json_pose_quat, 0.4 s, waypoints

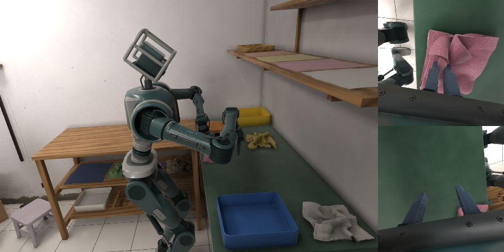R 411 -112 148, -1 0 -100, -99 13 1, 56. L 324 132 39, 14 -3 -99, 97 -18 15, 11. Base. Camera 155 -1166 723, 4 93 -36, 99 -8 -7
{"right": {"position": [0.411, -0.112, 0.148], "rotation": [0.002, 0.658, -0.753, -0.003], "gripper": 0.056}, "left": {"position": [0.324, 0.132, 0.039], "rotation": [0.059, 0.766, 0.639, 0.045], "gripper": 0.011}, "base": [0.000, 0.000, 0.000]}

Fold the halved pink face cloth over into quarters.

{"right": {"position": [0.411, -0.111, 0.148]}, "left": {"position": [0.317, 0.133, 0.033], "rotation": [0.081, 0.764, 0.638, 0.059], "gripper": 0.022}}
